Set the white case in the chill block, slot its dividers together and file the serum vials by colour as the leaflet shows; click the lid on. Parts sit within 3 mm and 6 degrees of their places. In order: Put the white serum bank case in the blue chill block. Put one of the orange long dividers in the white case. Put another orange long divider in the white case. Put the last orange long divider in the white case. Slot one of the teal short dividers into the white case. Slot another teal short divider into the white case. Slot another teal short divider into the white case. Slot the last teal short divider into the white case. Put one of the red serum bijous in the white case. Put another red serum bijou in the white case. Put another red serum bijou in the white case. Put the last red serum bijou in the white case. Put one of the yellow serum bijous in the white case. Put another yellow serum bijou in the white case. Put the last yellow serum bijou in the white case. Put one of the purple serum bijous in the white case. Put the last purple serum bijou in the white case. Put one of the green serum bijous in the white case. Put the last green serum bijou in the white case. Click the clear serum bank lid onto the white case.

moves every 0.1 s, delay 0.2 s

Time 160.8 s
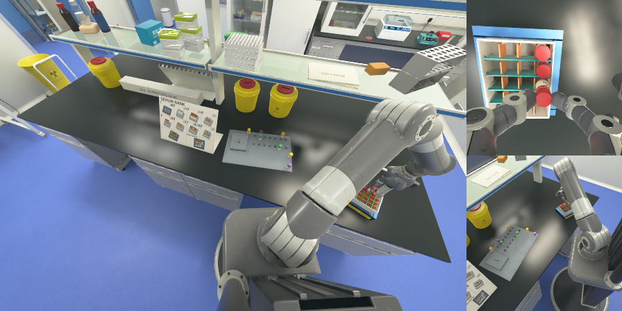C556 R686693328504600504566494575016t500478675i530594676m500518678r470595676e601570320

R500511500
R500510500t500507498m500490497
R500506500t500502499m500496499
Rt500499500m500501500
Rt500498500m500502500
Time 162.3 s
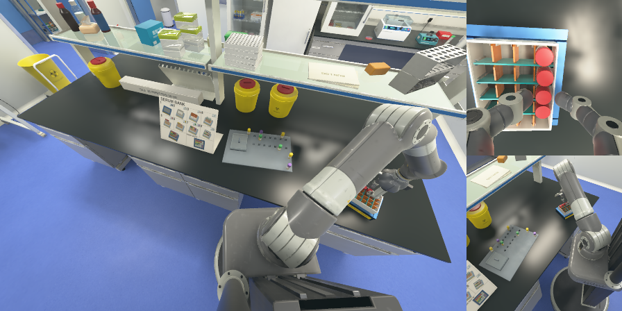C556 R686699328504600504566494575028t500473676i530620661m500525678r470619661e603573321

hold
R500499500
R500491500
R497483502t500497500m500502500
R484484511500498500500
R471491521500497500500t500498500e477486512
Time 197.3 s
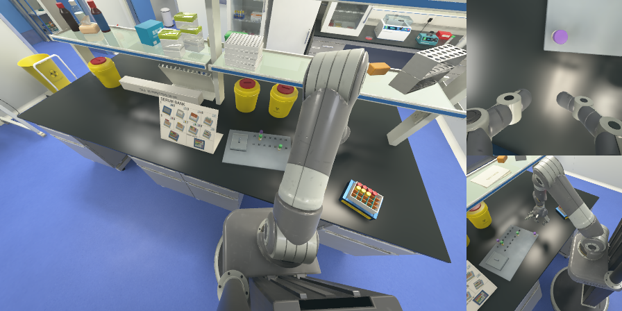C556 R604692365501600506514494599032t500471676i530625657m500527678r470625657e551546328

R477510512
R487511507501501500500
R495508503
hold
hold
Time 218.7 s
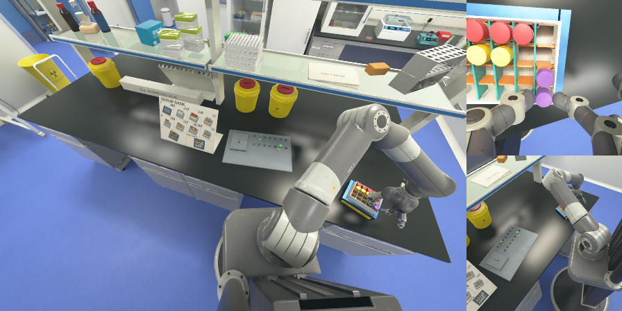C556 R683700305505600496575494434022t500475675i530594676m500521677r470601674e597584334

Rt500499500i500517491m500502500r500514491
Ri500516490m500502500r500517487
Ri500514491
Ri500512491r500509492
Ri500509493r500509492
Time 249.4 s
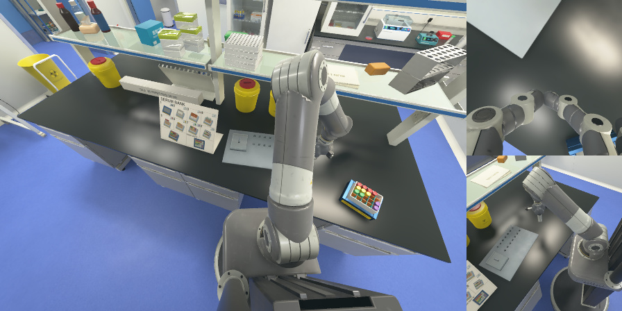C556 R611684364504600502591496542000t500488675i530610668m500507678r470610668e537550334

R546499472500493500500e533503497
R545500473500493499500
R545500472500493499500t500502499
R545499472500493500500
R545500472500492500500m500497499
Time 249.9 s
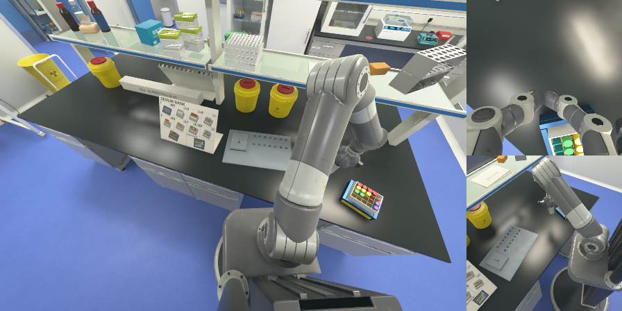C556 R636684349503600503583496555000t500488675i530610668m500507678r470610668e558551332

R545500472500492499500
R545500472500493499500
R543500473500493500500
R541501475500493500500
R539502476500494499500e529514491
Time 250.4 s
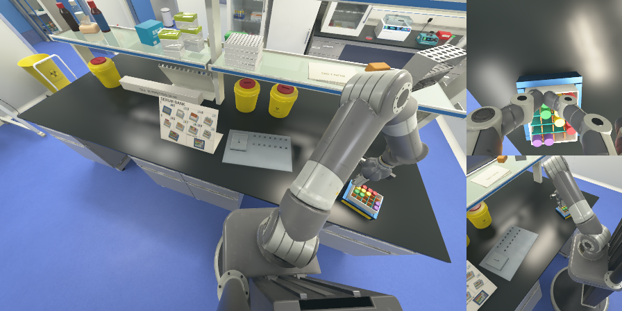C556 R661684333503600503574496567000t500487675i530610668m500507678r470610668e578555326

R535504478500495499500
R525507484500496499500
R516509490501497499500
R507506496
hold
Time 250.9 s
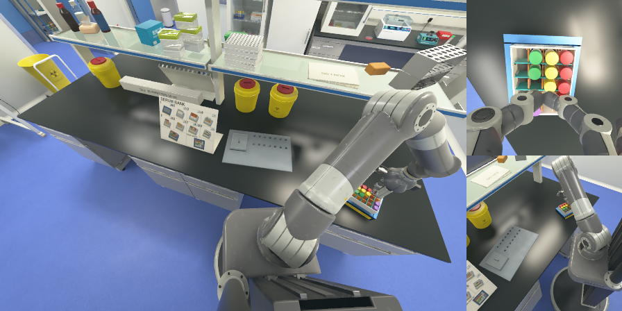C556 R680687322502600503566496575000t500487675i530610668m500507678r470610668e596563320

hold
hold
hold
hold
R499499499
hold
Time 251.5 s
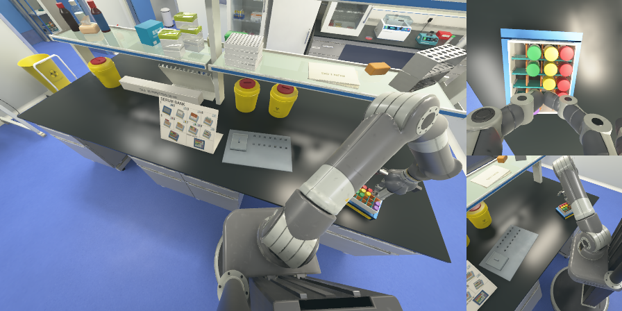C556 R680688322503600504566495575000t500487675i530610668m500507678r470610668e596563320

R499500500
hold
hold
hold
R490500505500502500500
R479500512500504500500
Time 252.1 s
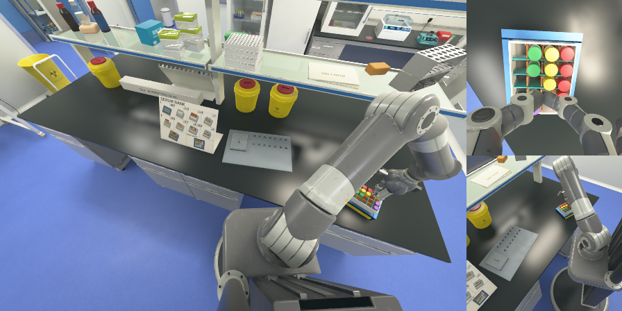C556 R680688321503600503566495575000t500487675i530610668m500507678r470610668e596563320

R471499518500504500500
R466499521499505500500
R462500524499507501500
R458500527500507501500e467491515
R455500528500507500500t500501499
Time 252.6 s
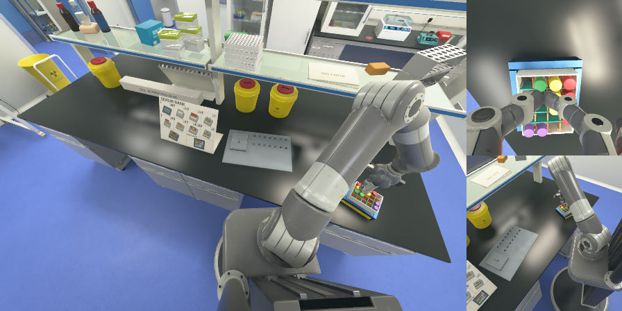C556 R666688330503600503572496569000t500487675i530610668m500507678r470610668e587559324

R455500527500508500500
R455500527500508500500
R455500528500507501500t500502499
R455500528500507501500
R455500528500507500500i500501500r500501500e462498510
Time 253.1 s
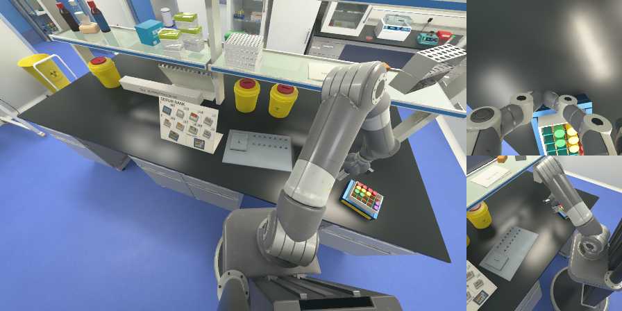C556 R641687345504600503582495557000t500487675i530610668m500507678r470610668e567553331

R455500527499507500500t500498500i500504498m500503500r500504497
R455500527499507501500t500491500i500509494m500511500r500510493
R456500528500508501500t500487500i500513490m500517500r500513490
R456500528500508500500
R454501527500507500500t500493501r500506495
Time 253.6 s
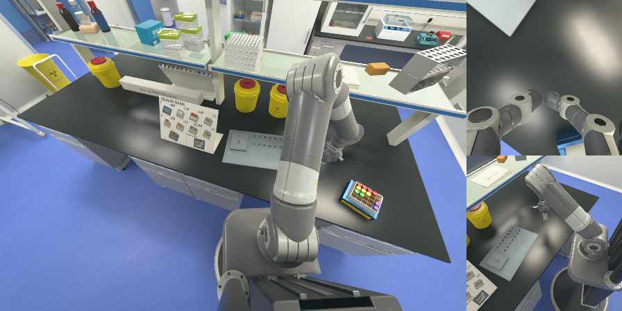C556 R616688360504600502589496545006t500483675i530616664m500513678r470616664e547552335

R455500527500507501500m500503500
R456500528500507501500
R456500528500507500500e463509501
R455500527500507500500t500501500m500499500e463510500
R454500528500507500500e466510499
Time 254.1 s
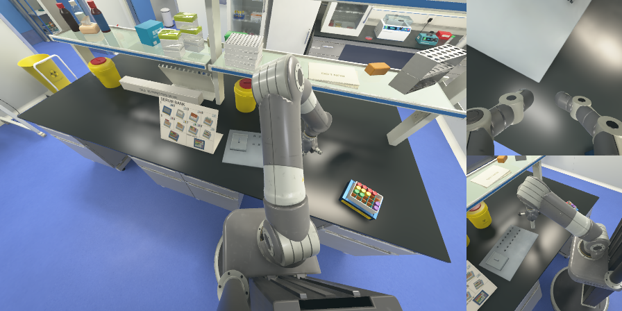C556 R589688377504600501595496530027t500474676i530624657m500524678r470624657e522555336

R456500528500508500500e468511499
R456500528501508501500t500501500m500499500e470512498
R455501527501507501500
R455500527500507500500
R455500528500507500500
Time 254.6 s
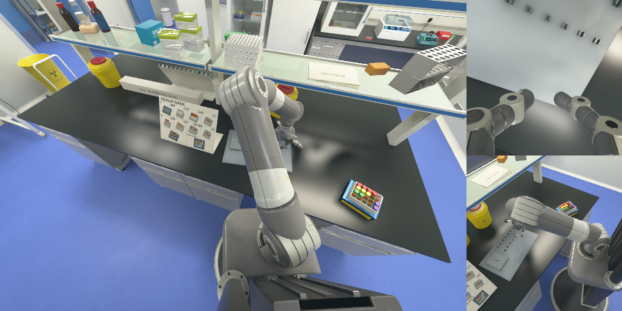C556 R566688391504600501599496516025t500475676i530624657m500523678r470624657e507560336

R456501527500507500500
R456500527500507501500
R456500528501507501500
R456501527501507500500
R457502526500507500500
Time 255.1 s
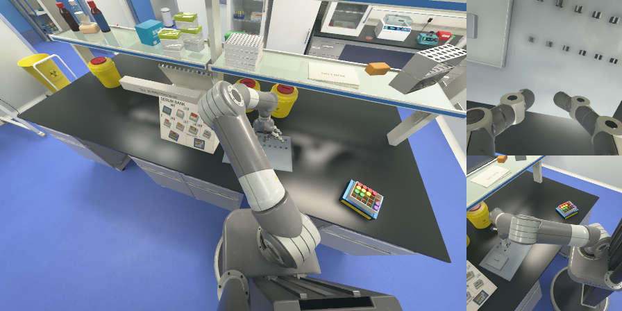C556 R541687407504600500600496502024t500475676i530624657m500523678r470624657e493568335

R459504526500507501500e485523503
R462508524501506501500
R466514521501505501500
R472518517500505501500
R483520511500503500500
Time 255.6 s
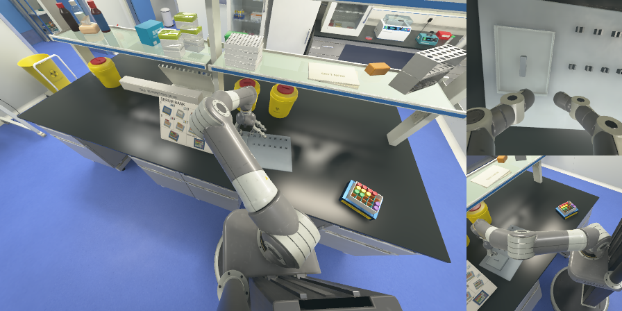C556 R516692422504600499599496488024t500475676i530624657m500523678r470624657e483584337

R493518505501501500500
R498510502
hold
hold
hold
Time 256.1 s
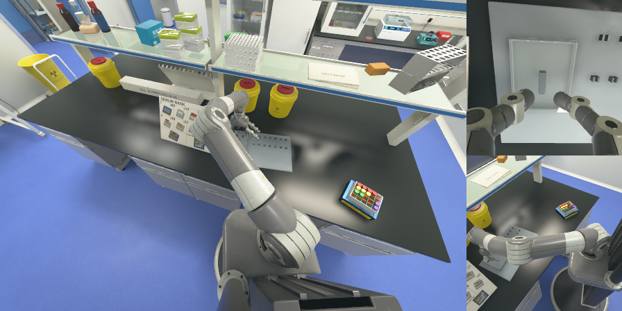C556 R511699425505600499599495485024t500475676i530624657m500522678r470624657e483590339

R500507500
R500515500
R500519500
R500520500t500504500m500496500
R500518500t500505500
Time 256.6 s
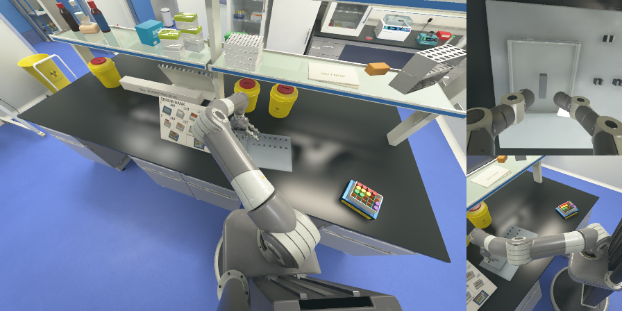C556 R511704425504600499599496485024t500475676i530624657m500522678r470624657e483593340

R500514500t500505500m500496500
R501508499t500505500m500495500
Rt500505500
R501503500m500495500
R502503500t500505500m500501500
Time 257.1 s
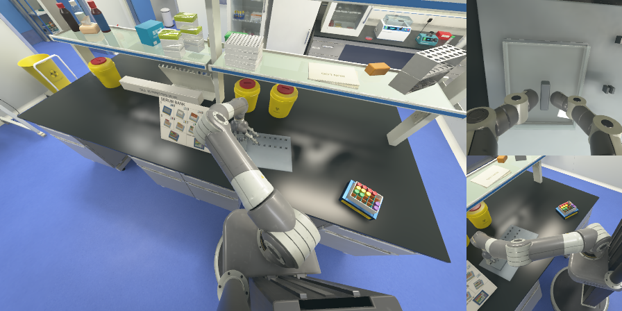C556 R511710425504600500599496485013t500480676i530624657m500517678r470624657e483596341

Rt500505500
R502501499t500506500
R502500499t500506500m500499500
R502500500t500502499m500498499
R502500500t500507496i500498502m500487495r500497502
Rt500513493i500494505m500477490r500493506
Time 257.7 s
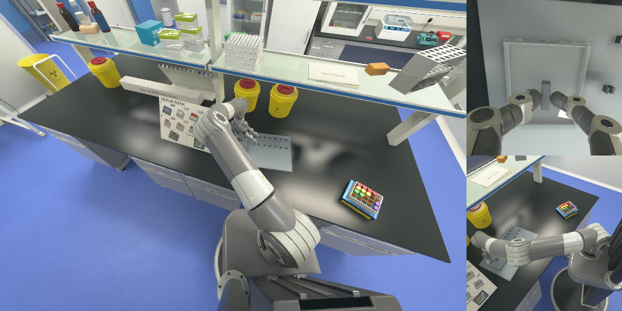C556 R511710425504600499599496485010t500486677i530624657m500518678r470624657e483596341

R500500500t500518491i500493506m500471486r500493506
R499499500i500492506r500492506
Ri500492506m500473487r500492506
Ri500492506r500492506
Ri500492505r500492505
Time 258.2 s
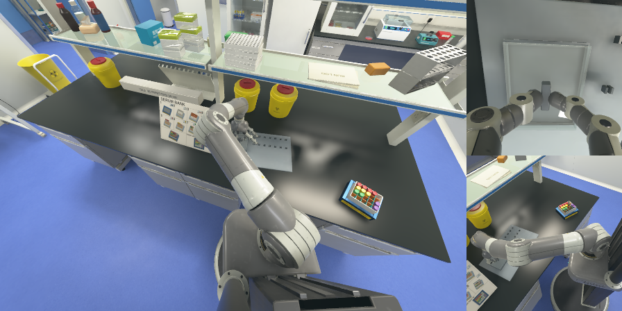C556 R511710425504600499599496485006t500486675i530618663m500515677r470617663e483596341

R500499500i500492505r500492505
R500496500i500492505r500492505
R500491500i500492505r500492505
R500485499
R501479499e498490495
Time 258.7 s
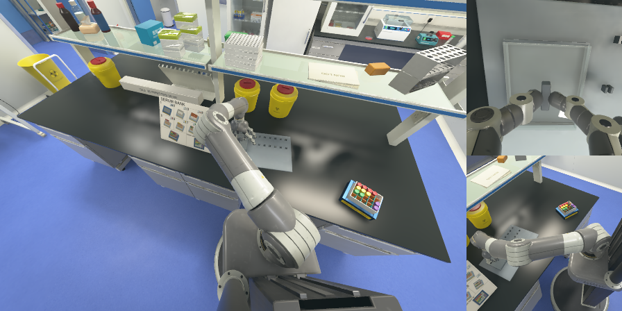C556 R511709425504600499599496485006t500486675i530606671m500515677r470605671e483596341

R504469498e499483493
R509462495500499500500e502475492
R518463488500497500500e505470491
R528469482499495500500e507470491
R536477478499494500500
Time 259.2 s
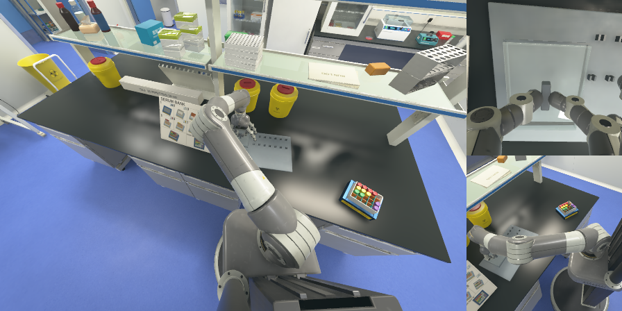C556 R513695424504600500599496486006t500486675i530600675m500515677r470599675e483587337

R540486476499493500500
R543493474499493500500
R544497473499493500500
R544499472500493500500
R545500472500493499500
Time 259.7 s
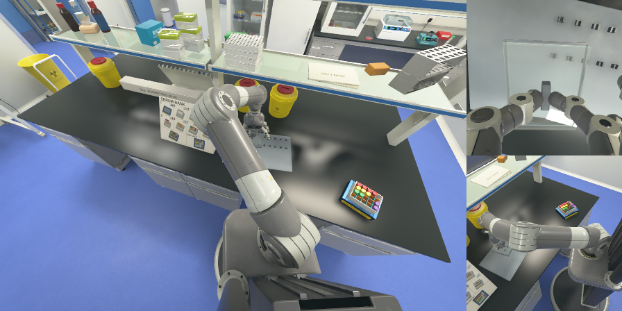C556 R533684412504600500600496498006t500486675i530600675m500515677r470599675e489571334

R545500472499492499500e520486500
R545500472499492500500e522487501
R545499472500493500500
R545499472500493499500
R545500472499493499500
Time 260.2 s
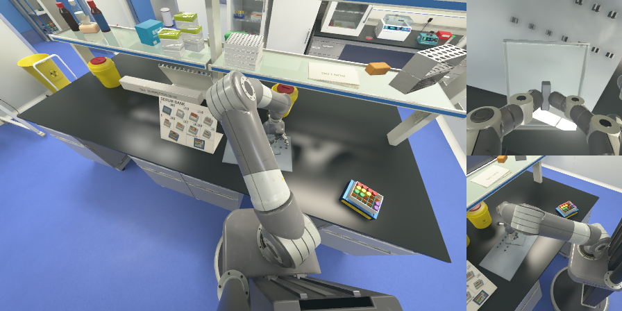C556 R560684395503600501599496514006t500486675i530600675m500515677r470599675e504559333

R545500472499493500500
R545499473500492500500
R545499472500492500500
R544499472500493500500e530493502
R545500472500493499500e530495502
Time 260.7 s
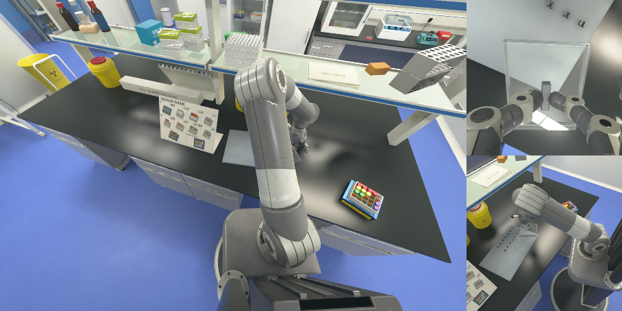C556 R583684381504600501596496527006t500486675i530600675m500515677r470599675e518553334

R545500472500493499500
R545499472500493500500
R545499472499493500500
R545500472500493499500
R544500472500492499500
